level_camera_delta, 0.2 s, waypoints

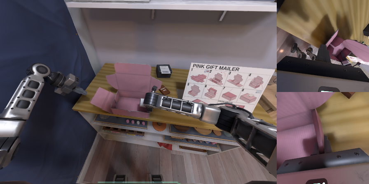R 71 521 346, 7 89 45, 99 -1 -13, 9. L -322 411 364, 47 86 19, 79 -50 34, 0. Base. Head 0 48. Camera 1345, 0 74 67, 100 0 0

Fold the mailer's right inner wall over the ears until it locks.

R500502500501500499499 L499508500500500501500 E504498
